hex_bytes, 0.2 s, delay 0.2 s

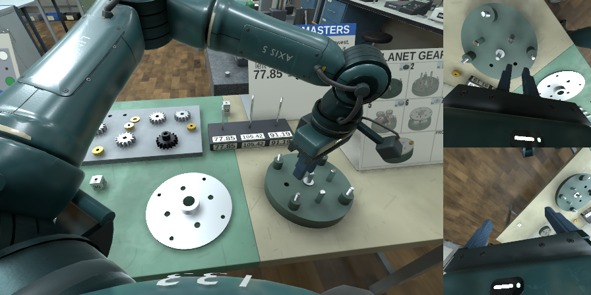R 430 107 74, 0 100 0, -86 0 51, 110. L 169 329 283, -5 100 7, -83 0 -56, 22. Base. Head 30 43. Camera 442, 0 69 73, 100 0 0

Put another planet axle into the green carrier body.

8008008008008008000005AF93B8448037F07EECBD800800800800800
